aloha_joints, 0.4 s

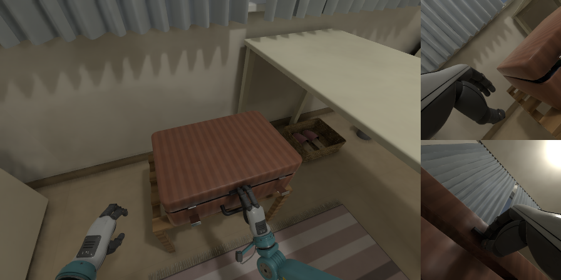R joints 20 23 -47 71 -133 -77 152, 524 -186 536, 99 8 -12, 12 1 99, 3, tips 16 39 123, 21 56 124, 5 57 124. L joints -1 29 -20 134 -20 -39 38, 491 178 582, 49 -9 -87, -85 17 -50, 42, tips 15 -18 124, 21 -75 126, 4 -75 126. Torso joints 46. Base. Head -14 47. Camera 281 -19 1089, 66 -17 -73, -24 -97 0
[-0.023, 0.511, -0.352, 2.347, -0.346, -0.682, 0.669, 0.43, 0.015, -0.018, 0.124, 0.021, -0.075, 0.126, 0.004, -0.075, 0.126, 0.346, 0.409, -0.823, 1.237, -2.324, -1.338, 2.658, 0.03, 0.016, 0.039, 0.123, 0.021, 0.056, 0.124, 0.005, 0.057, 0.124, 0.046, 0.000, 0.000, 0.000, -0.244, 0.819]

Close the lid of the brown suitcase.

[-0.022, 0.511, -0.352, 2.346, -0.346, -0.682, 0.669, 0.44, 0.015, -0.019, 0.124, 0.021, -0.075, 0.126, 0.004, -0.076, 0.126, 0.371, 0.384, -0.826, 1.169, -2.331, -1.377, 2.688, 0.00, 0.018, 0.055, 0.116, 0.020, 0.045, 0.120, 0.004, 0.054, 0.122, 0.046, 0.000, 0.000, 0.000, -0.244, 0.820]
